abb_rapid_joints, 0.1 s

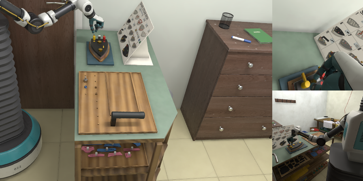R joints 41 -3 69 1 -73 -6, 652 -191 122, 0 0 -100, 99 13 0, 1, tips 16 35 124, 16 59 126, 6 43 75, -10 40 66, -21 39 60. Torso joints 405. Base. Camera -347 -1559 979, 58 54 -61, 74 -66 13
MoveAbsJ [41.5,-3.0,68.9,1.5,-73.3,-6.1], vmax, fine, tool0;
g_MoveTo 0.6;
Set_thumb [15.5,35.4,124.4];
Set_index [16.2,58.6,125.9];
Set_middle [6.3,43.3,75.2];
Set_ring [-9.5,40.1,65.8];
Set_little [-21.4,39.1,59.8];
Set_torso [405.4];
Set_base [0.0,0.0,0.0];

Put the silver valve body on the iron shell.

g_MoveTo 53.6;
Set_thumb [14.5,-0.6,125.4];
Set_index [19.2,95.6,126.9];
Set_middle [4.3,65.3,116.2];
Set_ring [-9.6,40.2,65.9];
Set_little [-21.0,39.2,59.2];
Set_base [0.1,-0.2,0.0];
